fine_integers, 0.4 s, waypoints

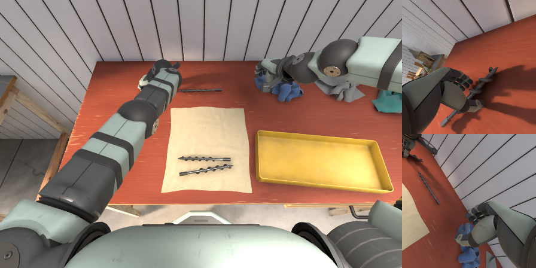R 573 -201 1030, 13 4 -99, 96 26 14, 42, tips 13 12 104, 18 67 105, 3 67 105, -10 67 102. L 671 205 865, 3 -1 -100, -45 -89 0, 42, tips 13 -12 105, 18 -67 106, 3 -67 105, -10 -67 102. Base. Head 0 62. Camera 120 -1 1514, 47 0 -88, 0 -100 0
57287,-20092,103016,18559,24274,1682,4194,1272,1238,10426,1762,6690,10511,345,6693,10503,-1039,6731,10227,67139,20512,86497,30499,-7273,543,4191,1266,-1206,10473,1785,-6655,10566,346,-6658,10544,-1008,-6669,10176,0,0,0,13,10822

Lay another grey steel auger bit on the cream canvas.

57330,-20037,103029,18555,24269,1661,4192,1256,1241,10413,1761,6655,10548,339,6759,10480,-1043,6711,10225,67139,20512,86097,30527,-7104,606,4215,1278,-1180,10473,1782,-6671,10566,350,-6665,10540,-1004,-6689,10178,-45,33,3,36,10801
